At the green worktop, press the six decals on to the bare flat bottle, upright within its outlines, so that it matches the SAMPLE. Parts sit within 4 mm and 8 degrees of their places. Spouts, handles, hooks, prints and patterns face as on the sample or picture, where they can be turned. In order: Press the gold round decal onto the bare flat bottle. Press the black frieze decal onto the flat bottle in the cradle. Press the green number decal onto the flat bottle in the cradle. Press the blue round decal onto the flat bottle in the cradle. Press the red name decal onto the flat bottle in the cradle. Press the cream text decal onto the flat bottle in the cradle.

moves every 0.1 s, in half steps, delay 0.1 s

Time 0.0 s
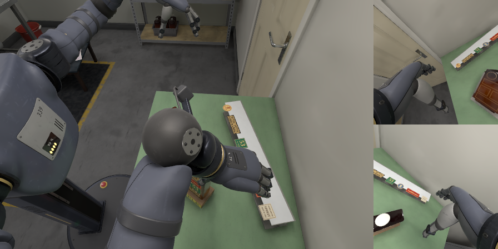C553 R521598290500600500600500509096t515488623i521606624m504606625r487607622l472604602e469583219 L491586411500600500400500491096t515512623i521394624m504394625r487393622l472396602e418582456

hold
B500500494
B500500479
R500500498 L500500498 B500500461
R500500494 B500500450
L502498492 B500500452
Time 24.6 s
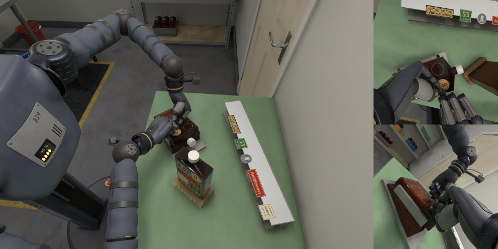C553 R482651356547583529528454584000t521544581i518545624m506544575r490540566l478539560e459632241 L487652363466559427444425466000t515468624i517453624m506455563r490457556l479458551e436596450

Li500496501
Ri501491496
Li499495502
R510520494i499491496 L502500499t501503501i497477502m500501511r500503510l501503508
R514514493i501491496 L502496499t500508500i496468500
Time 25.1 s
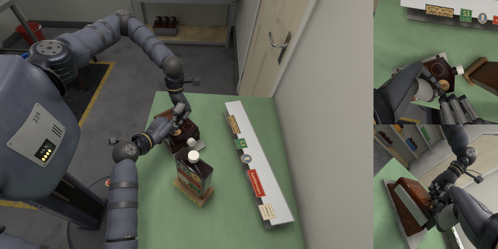C553 R482651356547583529528455584000t521544581i517546624m506544575r490540566l478539560e459632241 L487652362466559427444425466000t515469624i518453624m506456565r490458557l479459552e436596450

R514510495496504501500 L502492500i496465499
R514506495i501492497 L505488505i496467500m500500502r500500502l500500503e495488505
R509504498 L508488508t501506501i497472501m500500501r500500501
R506500500i500496498 L517490513t502506501i498477501
R506494501i500496498 L529484522500498502500i498482502
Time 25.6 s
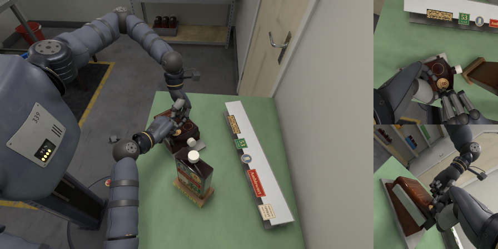C553 R483650356547584527530456585000t521544581i518542622m506544575r490540566l478539560e459631242 L488648364466559427443425465019t513476624i515427621m506457574r490460566l479461559e435594450

R501490502 L543474532499494504500t503504501i499486503
R507494504i498502501 L549474535500486506500t502502500i499493502
R519506505i498506503 L546480528500476506500t500499500i500505502
R522514504i499506502 L544488522500468506500i501514502
R510516501 L543492517502464509500t499498500i501515501
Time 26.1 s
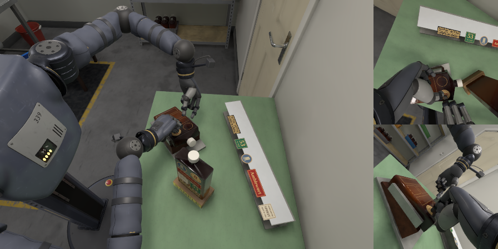C553 R487650357547584527530456585000t521544581i518545623m506544575r490540566l478539560e460630243 L502642373478558421456422455023t515478625i514422626m506457574r490460566l479461559e437593450

R503512497 L545494518501464511500i501511500
R502508499 L544496520501464511500
R502500500i500503501 L544496520502462509500
R501494502 L547494518502462509500
R492488500i499503501 L545492518500464508500
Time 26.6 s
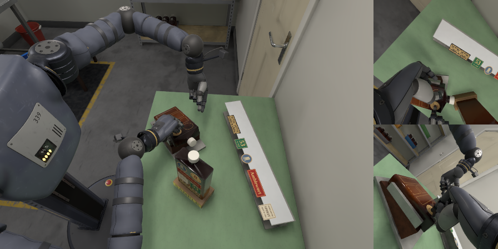C553 R487650357547584527530456585000t521543581i518545624m506544575r490540566l478539560e460630243 L513640377499558418479420444019t515477625i515429625m506457574r490460566l479461559e441592447

R477484492e503494495 L543492517500464508500e519490489
R463490499e501502502 L543494517502462509500
R449500522 L544496515502462509500
R436510548 L543510517500464508500
R432518565 L544528520500466508500
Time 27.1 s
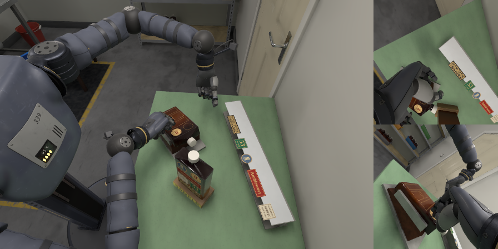C553 R476649361547584527530456585000t521544581i517546624m506544575r490540566l478539560e460633249 L526640382522559422506420441018t515477625i515430625m506457574r490460566l479461559e447591444

R434522572 L542544521498468508500
R436522572e483530582 L541554519496470507500
R443518560e478528571 L533550515497476505500
R458512541e467536549 L524536510499484504500
R476508523e470532527 L513520505500490502500
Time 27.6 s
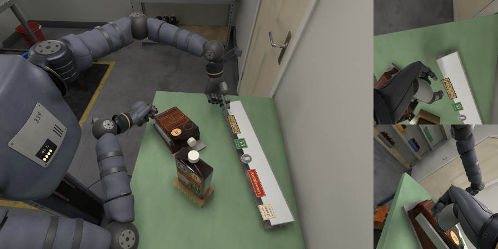C553 R460654378547584526530456585000t521544581i517546624m506544575r490540566l478539560e453643269 L537652387536559428525419447018t515477625i515430625m506457574r490460566l479461559e452595439

R489502510e485516511 L506508501
hold
hold
hold
hold
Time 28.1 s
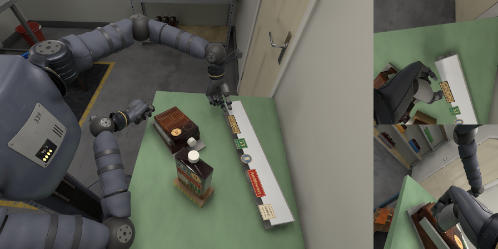C553 R459654379547584527530456585000t521544581i517546624m506544575r490540566l478539560e451645271 L538653387538559429526419447018t515477625i515430625m506457574r490460566l479461559e453595439

hold
hold
L498498500
hold
L498498501
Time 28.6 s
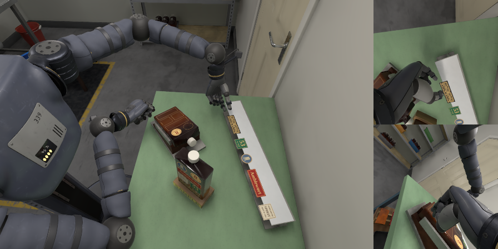C553 R459654379547584527530456585000t521544581i517546624m506544575r490540566l478539560e451645271 L537653387538559429526419447018t515477625i515430625m506457574r490460566l479461559e453595439

L498500500
hold
hold
L501510496t500495500i500505500
L504518493
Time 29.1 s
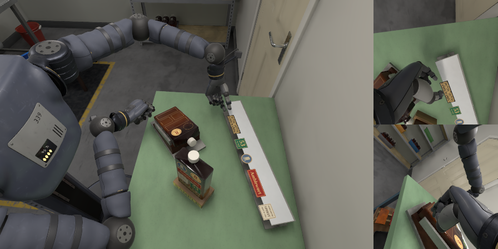C553 R459654379547584527530456585000t521544581i517546624m506544575r490540566l478539560e451645271 L537654387538559429526419447015t515475625i515432625m506457574r490460566l479461559e453596439

L505524489t500495500i500505500
L506526483t500495500i500505500
L507522481t500495500i501505500
L504512483t500495500i501505500
Lt500495500i501505500
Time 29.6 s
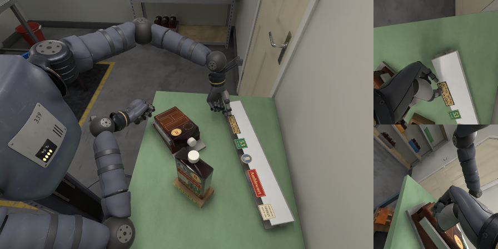C553 R459654379547584527530456585000t521544581i517546624m506544575r490540566l478539560e451645271 L539659383538559428526419447004t515467625i516439626m506457574r490460566l479461559e455598437

Lt500495500i500505500
Lt500495500i500505500
Lt499495500i500506500
Lt500495500i501506500
Lt500494500i501506500
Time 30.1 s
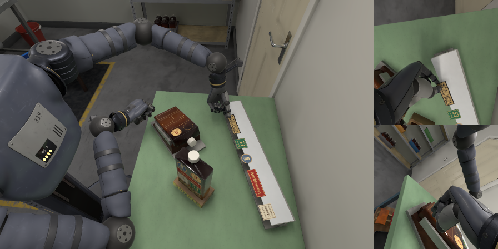C553 R459654379547584527530456585000t521544581i517546624m506544575r490540566l478539560e451645271 L539659383538559429526419447000t515461625i516445626m506457574r490460566l479461559e455598437

Lt500494498i501507498m500500499
L500500498t501489496i502511496m500500497r500500498l500500498
Lt502485494i503515494r500500497
Li502513494m500500497l501500497
Lt502485494i502514494m500500497r500500497
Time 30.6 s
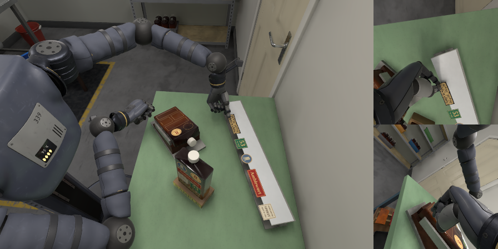C553 R459654379547584527530456585000t521544581i517546624m506544575r490540566l478539560e451645271 L539659383538559428526419448000t515459624i518448625m506457571r490460563l479461557e455598437

L500498498i501513495m500500497r500500497l501499497
L500494498t502486495m500500497
L501488496m500500497r500500497l500500498
L501484494m500500497r500500497l500500498
L501480494
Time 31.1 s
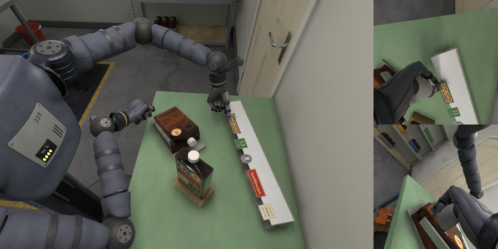C553 R459654379547584527530456585000t521544581i517546624m506544575r490540566l478539560e451645271 L539656382538559429527419447000t515459624i517449625m506456566r491460559l479460553e456597436

L500476492m500500497r500499498l500499498
L501474490
L502472490
L501470494t502485494m500499499r499499499l500499499
L500464498498500500500
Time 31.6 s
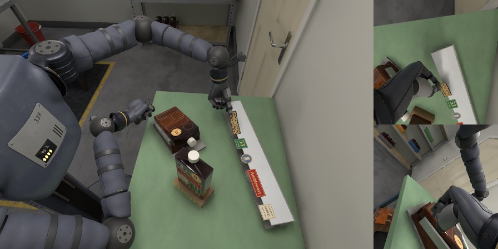C553 R459654379547584527530456585000t521544581i517546624m506544575r490540566l478539560e451645271 L539649380538559428526419447000t515459624i517449625m506456563r490459557l479459552e456595436

L498448501496500499500
L495432503494502499500r500499499
L480436507493512496500
L462452511493522494500
R500500500 L448476518495530495500
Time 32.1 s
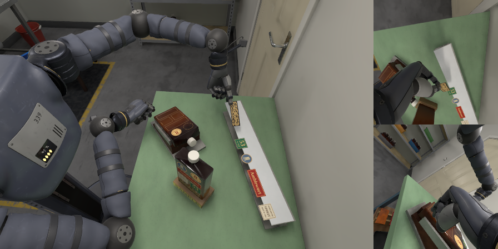C553 R459654379547584527530456585000t521544581i517546624m506544575r490540566l478539560e451645271 L535635381533554423520416450000t515458624i517449625m506455563r490458556l479459551e452591440

L441494522498534493500t503486495r500498499
L436502523498538493500
L435500520498538493500
L435500520498538491500
L435500520496538491500
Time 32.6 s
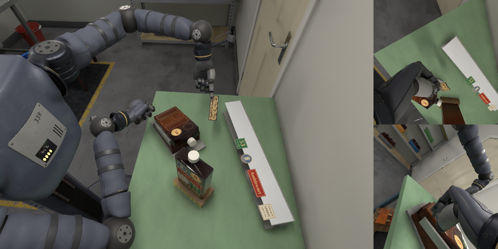C553 R459654379547584527530456585000t521544581i517546624m506544575r490540566l478539560e452645270 L517634387509551414496414449000t515459624i517449625m506455563r490457556l479459551e438591449

L437500521496538493500
L437500519498538493500
L435500518498538493500
L435502518498538493500
L439508519498536493500
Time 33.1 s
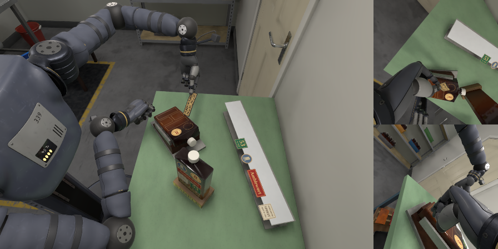C553 R459654379547584527530456585000t521544581i517546624m506544575r490540566l478539560e452645270 L498634392482549415473414457000t515459624i517449625m506455563r490457556l479459551e425590454

L442518518496534493500
L447530515495532495500
L449540512497530495500
L454550511497528495500
L458554510497526497500
